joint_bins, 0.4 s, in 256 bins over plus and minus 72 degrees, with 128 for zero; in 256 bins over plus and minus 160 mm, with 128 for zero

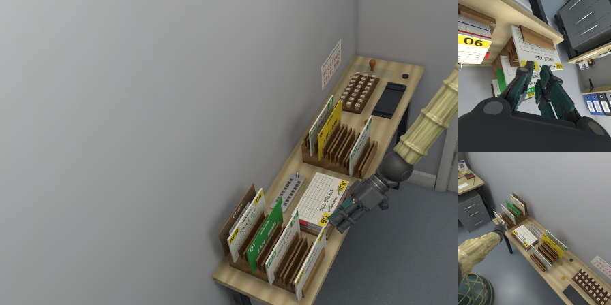R joints 150 23 24 129 -50 16 34, 674 -1 153, 49 68 -55, -48 73 48, 15. Torso joints 457. Base. Camera 367 791 1317, 46 -55 -70, -85 -49 -17

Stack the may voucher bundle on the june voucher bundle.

109 141 165 110 127 66 96 34 128 128 128 128
